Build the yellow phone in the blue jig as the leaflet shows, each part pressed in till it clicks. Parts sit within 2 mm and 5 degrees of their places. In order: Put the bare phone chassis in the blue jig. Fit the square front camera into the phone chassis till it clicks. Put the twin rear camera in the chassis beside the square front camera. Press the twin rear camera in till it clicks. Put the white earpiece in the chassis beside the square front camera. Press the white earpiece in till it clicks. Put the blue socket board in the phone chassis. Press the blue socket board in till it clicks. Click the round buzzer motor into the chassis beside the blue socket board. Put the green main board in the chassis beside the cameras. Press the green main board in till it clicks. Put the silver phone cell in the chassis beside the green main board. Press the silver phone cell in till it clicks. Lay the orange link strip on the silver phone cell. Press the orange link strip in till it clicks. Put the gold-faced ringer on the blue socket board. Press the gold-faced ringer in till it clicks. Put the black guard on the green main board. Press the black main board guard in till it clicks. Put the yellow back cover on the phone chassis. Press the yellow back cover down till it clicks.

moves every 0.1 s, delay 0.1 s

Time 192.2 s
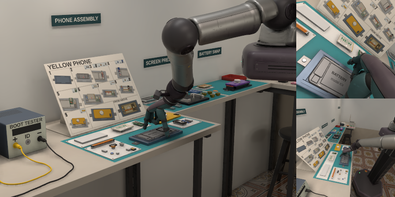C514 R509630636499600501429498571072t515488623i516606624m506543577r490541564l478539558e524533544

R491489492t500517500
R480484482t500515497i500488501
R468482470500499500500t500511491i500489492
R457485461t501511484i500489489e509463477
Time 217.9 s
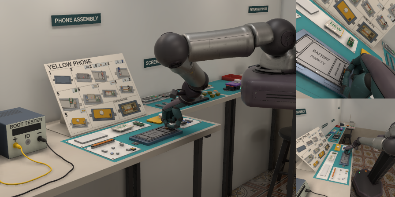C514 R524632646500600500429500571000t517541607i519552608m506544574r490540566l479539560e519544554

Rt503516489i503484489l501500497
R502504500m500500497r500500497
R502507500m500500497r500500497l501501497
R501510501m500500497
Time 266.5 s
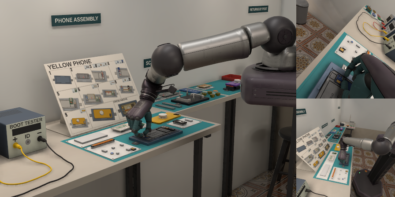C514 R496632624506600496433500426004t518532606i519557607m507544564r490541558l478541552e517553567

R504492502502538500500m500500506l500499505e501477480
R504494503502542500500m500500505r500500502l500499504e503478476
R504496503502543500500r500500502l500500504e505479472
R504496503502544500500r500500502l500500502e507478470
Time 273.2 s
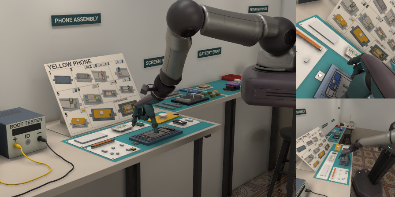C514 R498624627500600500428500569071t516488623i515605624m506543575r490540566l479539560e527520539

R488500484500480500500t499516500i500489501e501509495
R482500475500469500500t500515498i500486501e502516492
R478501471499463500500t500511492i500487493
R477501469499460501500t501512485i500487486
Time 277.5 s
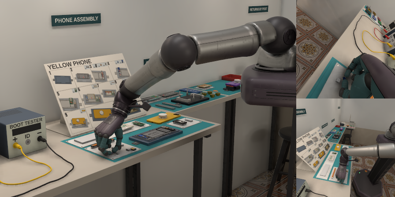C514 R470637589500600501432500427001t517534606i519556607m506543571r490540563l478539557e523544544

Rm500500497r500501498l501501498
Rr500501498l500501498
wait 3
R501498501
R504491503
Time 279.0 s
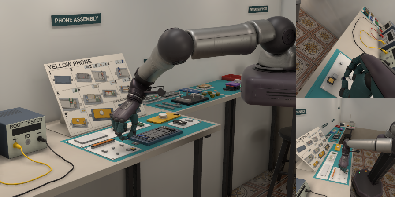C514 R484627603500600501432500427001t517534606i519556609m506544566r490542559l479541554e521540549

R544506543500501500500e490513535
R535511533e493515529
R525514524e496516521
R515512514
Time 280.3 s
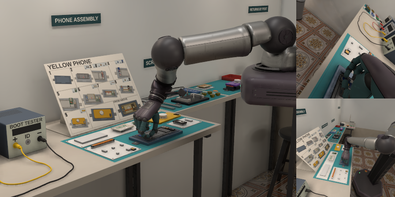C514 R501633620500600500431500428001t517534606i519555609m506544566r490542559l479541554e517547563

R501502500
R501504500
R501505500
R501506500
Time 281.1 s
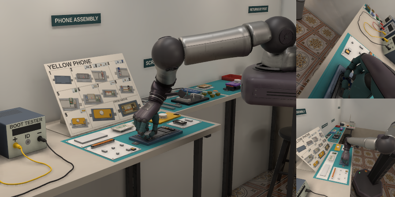C514 R501634620500600500431500428001t517534606i519555608m506544566r490542559l479541554e517548563

R502507500t502514493i502489494r499500500
R502509500t503518489i503485491m500500499r499501499l500500499
R502512500t503518490m500500498r500501498l500500498
R502513500m500500497r500501498
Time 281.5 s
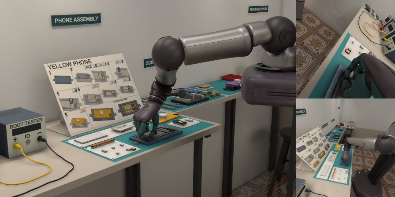C514 R501634620500600500431500428001t517534606i519556607m506544566r490542559l478541553e517548563

R501514500r500501498l500501498
R501514500
hold
hold
R501512500
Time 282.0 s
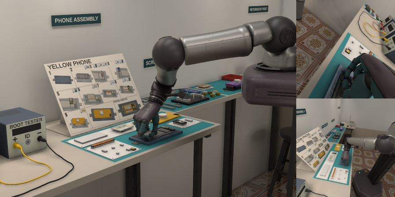C514 R501634620500600500431500428001t517534605i519556606m506544563r490543556l478542551e517548563

R501506500
R501500500e501503497
R501498500e501502497
Re501503498
hold
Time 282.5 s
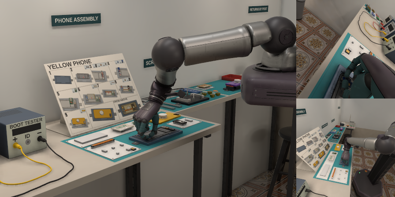C514 R501634620500600500431500428001t517534606i519555607m506544563r490543556l478542551e517548563

R502500500
Ri504484490m500501500
hold
Rt502514492i503488492
Rt501505498i501496498m500499500
Rt500499500i500501500
Rt500496500i500503500
Rt500494500i499505500
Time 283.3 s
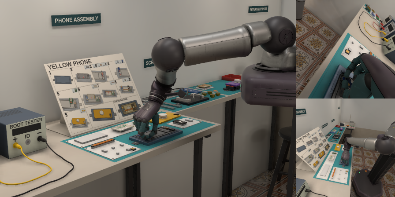C514 R501634620500600500431500428001t517534607i519556608m507544563r490543556l478542551e517548562

Rt500496500
Rt500499500
Ri500501500
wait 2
R500491507500502500500t500494501i499509500m500499505r500498503l501498502
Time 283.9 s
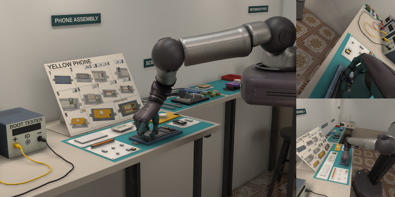C514 R501634620500600500431500428007t517530607i518560608m507544563r490543556l478542551e517548562

R498482515500506500500t500494500m500499507r500499503l500499503
R495477530500517500500t500496500m500500508r500498507l501498506
R492478542500528500500m500500506l500499503e494480522
R490482550500538500500m500500504r500500504l501498503e495482523
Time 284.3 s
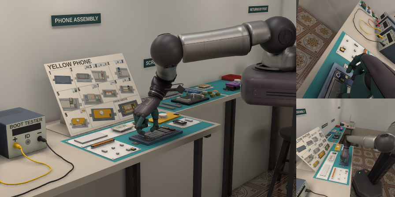C514 R500629625500600500424501435017t517525607i517569608m507543571r490541562l478540555e516545565

R489486552500542501500r500500502l501499503e496484522
R490491552500544501500r500500502e497485518
R490494551500545501500e497485514
R491497550500545500500m500500501r500500501e498487511
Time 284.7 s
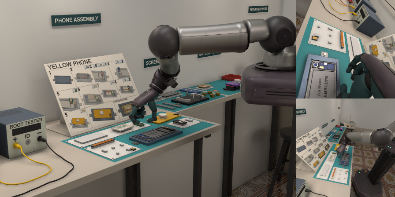C514 R497625641500600500404500473017t517525607i517569608m507543574r490541565l479539559e515540572

R491499549501545500500e499490508
R491501548501545500500e499493506
R490503548501545500500e499495505
R490507547501545501500
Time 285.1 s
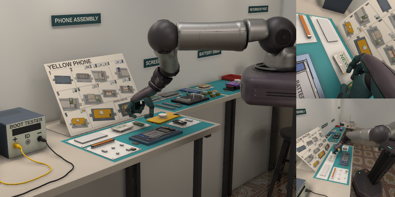C514 R493625657501600499402501521017t517525607i517569608m506543574r490541566l479539559e514536575

R491510545501543501500
R493515537501536501500
R495516528501527500500
R497514516501516500500
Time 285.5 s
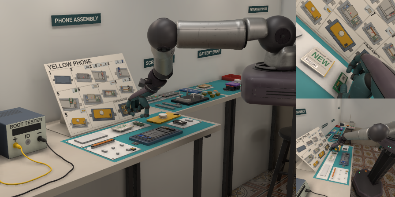C514 R490628670500600499421500561017t517525607i517569608m506543574r490541566l479539559e514535578

hold
R500503503501503500500
hold
hold
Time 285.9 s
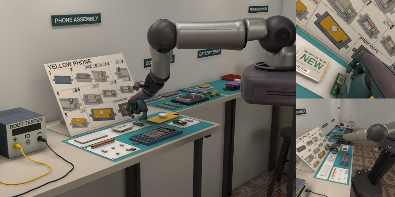C514 R490631673500600500428500569017t517525607i517569608m506543574r490541566l479539559e514536580

hold
R501505500
R501509499
R501512499
R500511499
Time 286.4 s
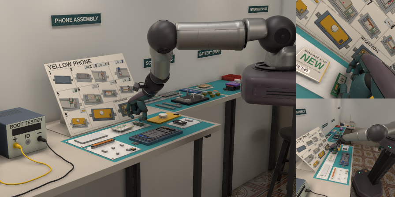C514 R490632673500600500428500569017t517525607i517569608m506543574r490541566l479539559e514537580

R500507500
R500504500
hold
hold
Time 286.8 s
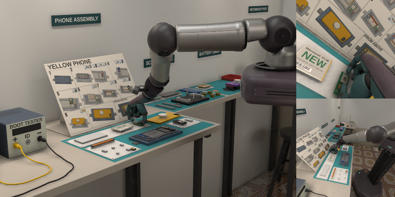C514 R489635673500600500428500569017t517525606i517569608m506543574r490541566l479539559e514539580

Rt501505500i501495500
R501501500
Ri501495500
Ri500500499
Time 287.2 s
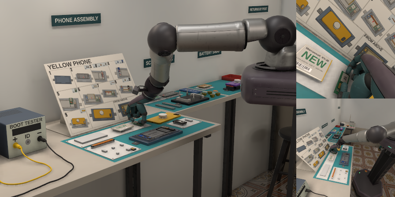C514 R489635673500600500428500569011t517528606i518566608m506543574r490541566l479539559e514539580

Rt500497500i500499499
Rt500499500i500496499m500500498r500500499l500501499
Ri500496499m500500497r500500497l500500498
Rt500501500m500500497l500500497
Rt500502500i500497499m500500497r500500497l501500497
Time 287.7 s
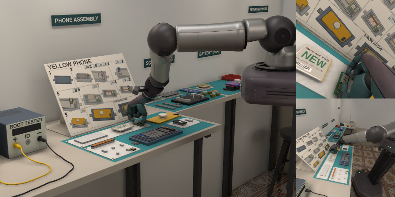C514 R489635673500600500428500569010t517528605i518563607m507543573r490541565l479539558e514539580

Rm500500497r500500497
Rt500502500m500500497l500501498
Rm500500497r500501498
Rm500501498r500501498l500501499
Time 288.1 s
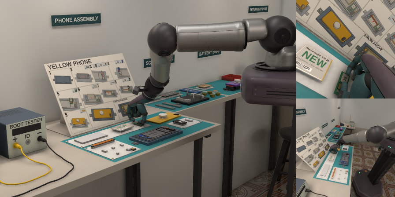C514 R490635673500600500428500569009t517529606i518563607m507543569r490541561l479539555e514539580

Rm500501498
hold
R501498500
R502493498
R505486495
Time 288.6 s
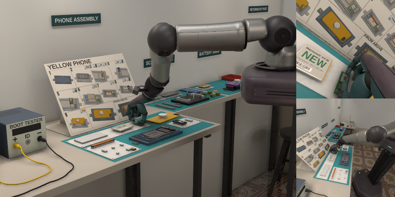C514 R490635673500600500428500569009t517529606i518563607m507544566r490542559l479540554e514539580

R512479488e500488484
R521477479
R531479469
R538484461
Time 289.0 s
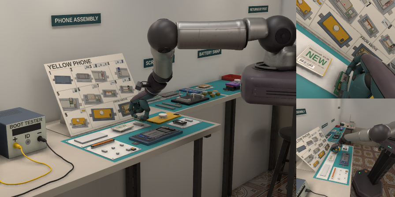C514 R493629669500600500428500569009t517529606i518563607m507544566r490542559l479540554e514536576

R542490457
R543496456
R540503459
R535508464
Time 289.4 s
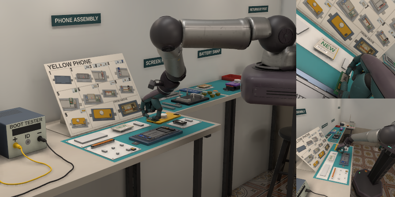C514 R506626655500600501428499569009t517529606i518563607m507544566r490542559l479540554e516533564

R527513474
R519515483
R511512491
hold
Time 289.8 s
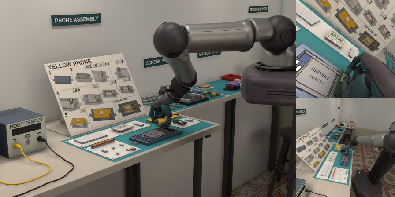C514 R514630647500600501428499569009t517529606i518563607m507544566r490542559l479540554e518536556

R503502499499501500500
hold
hold
R501500500500500500500
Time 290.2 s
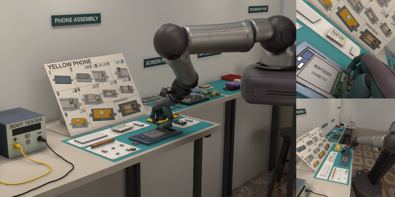C514 R514631646500600500428500569009t517529606i518563607m507544566r490542559l479540554e518538555

hold
R501504500
R502507500
hold
hold
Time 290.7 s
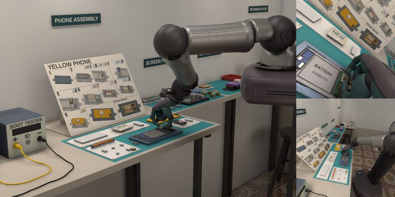C514 R514632646500600500428500569009t517529606i518563607m507544566r490542559l479540554e518538555

hold
hold
R501500501
Rt500500499i500499500
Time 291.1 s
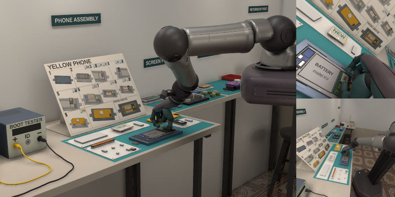C514 R515633646500600500428500569009t517529606i518563607m507544566r490542559l479540554e518539555

Rt500499500i500501500
Rt500497500i500502500
hold
Rt500499500i500502500
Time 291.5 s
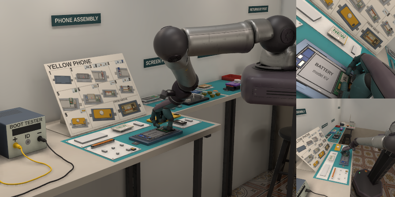C514 R515633646500600500428500569011t517528606i518564607m507544566r490542559l479540554e518539555

Rm500499504r500499503l500500502
Rm500500506r500499505l500500503
Rm500500506l500500503
Rm500500504r500499503
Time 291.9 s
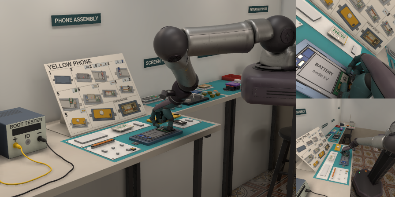C514 R515633646500600500428500569013t517527606i518566607m507543570r490541562l479540555e518539555

Rr500500502l500500502
hold
Rm500500501
R502499500l500499501
R503494499
R504489498
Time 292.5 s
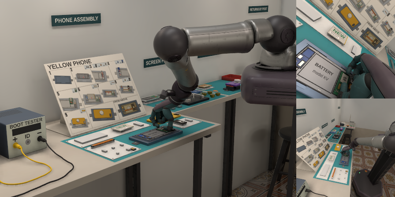C514 R515633646500600500428500569013t517527606i518566608m507543574r490540566l478540559e518539555

R507484496
R509482495
R508486495
hold
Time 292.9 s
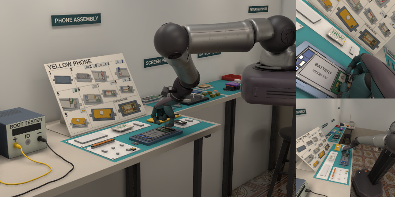C514 R516629645500600500428500569013t517527606i518566608m507543574r490540566l478539559e519537554

hold
hold
hold
Ri500501501
Rt513507503i499510505m499500506r500500502
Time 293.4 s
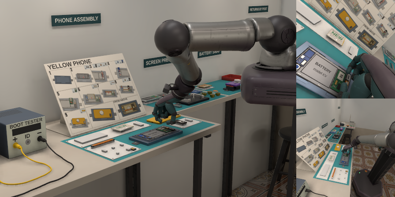C514 R517627644500600500428500569013t517527606i518566608m507543574r490540566l478539559e519535553

Rt535523500i499534510m498510531r500498515l501498505
Rt546542489i502558501m497553550r496523547l497507529
Rt535554475i506559487m498597528r493574548l487542544
Rt507555467i508538483m500597494r492604512l477575524
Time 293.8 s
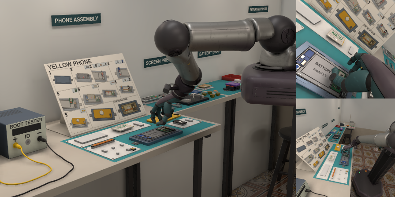C514 R517627644500600500428500569022t560556604i517614616m504572621r489548601l481541579e519535553

Rt490539474i507516489r496580484l483570500
Rt488519486i504506495m501512491r500527487l493535489
Rt494502500i499493507m500493506r501502498l499511492
Rt498486510i492463524m499454520r501478513l500496503
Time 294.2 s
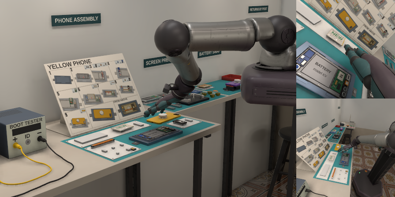C514 R517627644500600500428500569026t558603573i526640601m504648607r483639604l458613593e519535553

Rt491472515i491431527m500412501r504430510l507465512
Rt479460510i494426515m502412467r506407475l517430494
Rt467455496i500445501m503445454r506430451l518434467
Rt476469493i501473496r503473454l506462457
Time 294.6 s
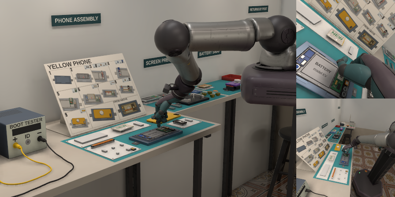C514 R517627644500600500428500569000t542570588i516566628m505552598r488551600l473559598e519535553

Rt486484496l505492474
Rt495496497i500495499m500498493r500500494l503500491
R501500501t498498499i501496499m500499495l501500497
R501501501t498498499i500498499m500500496l501500498
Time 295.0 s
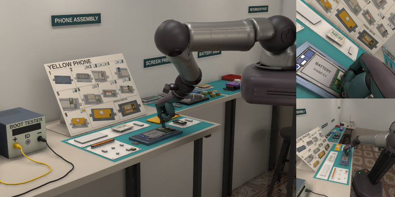C514 R517627644500600500428500569000t523546581i517550625m506543577r490540567l477538561e519535553

R501503501
R501505500t499499500
R501507500
R501511500
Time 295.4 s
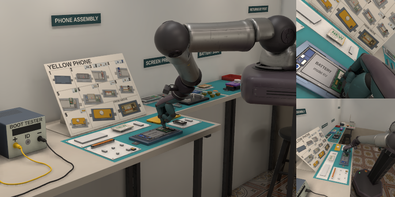C514 R517628644500600500428500569000t521544580i517546624m506544574r490540566l478539560e519536553

R501514500i500502501
R501517500i500502501
R502518499
hold
